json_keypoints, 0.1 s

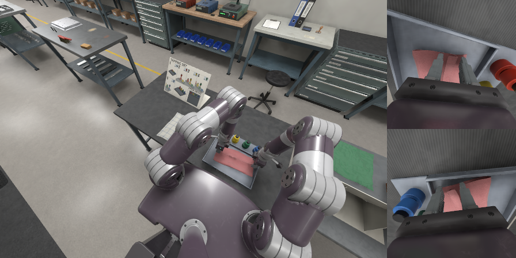R 423 -169 31, 0 0 -100, -100 -6 0, 38. L 399 67 31, -1 0 -100, 100 6 -1, 38. Base. Camera 2 35 848, 46 27 -85, 51 -86 0
{"right": {"points": [422.4, -168.6, 151.4, 452.0, -167.0, 31.5, 393.9, -170.5, 31.3]}, "left": {"points": [399.8, 66.4, 151.1, 427.9, 68.6, 30.8, 369.5, 64.8, 31.3]}, "base": [0.0, 0.0, 0.000]}

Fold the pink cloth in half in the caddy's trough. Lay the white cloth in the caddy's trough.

{"right": {"points": [439.9, -167.2, 159.4, 469.6, -165.6, 39.5, 411.6, -169.1, 39.2]}, "left": {"points": [417.5, 67.8, 156.1, 445.5, 70.0, 35.9, 387.2, 66.2, 36.4]}, "base": [0.0, -0.1, 0.000]}
